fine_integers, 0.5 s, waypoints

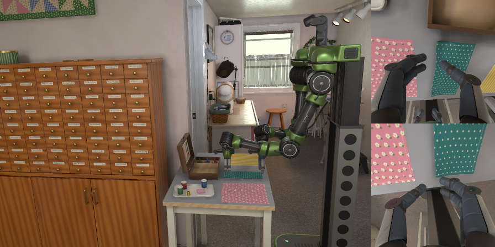R 346 64 877, -1 -11 -99, 0 -99 11, 26, tips 0 -22 145, 12 21 147, -12 21 147. L 554 64 877, 0 -11 -99, -1 -99 11, 26, tips 0 22 145, 12 -21 146, -12 -21 147. Base. Camera 499 1859 1595, 16 -96 -23, -99 -16 -4
34627,6393,87739,30304,42,-110,2632,0,-2241,14527,1151,2085,14667,-1152,2117,14665,55402,6378,87746,30309,-156,-24,2646,0,2238,14546,1152,-2129,14644,-1152,-2107,14681,0,0,0

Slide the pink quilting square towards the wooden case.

34349,6869,88147,31403,38,-50,2696,0,-2316,14541,1151,2084,14661,-1152,2181,14671,55211,6931,88215,31366,19,120,2667,0,2315,14528,1151,-2223,14653,-1151,-2097,14686,-13,-2,1
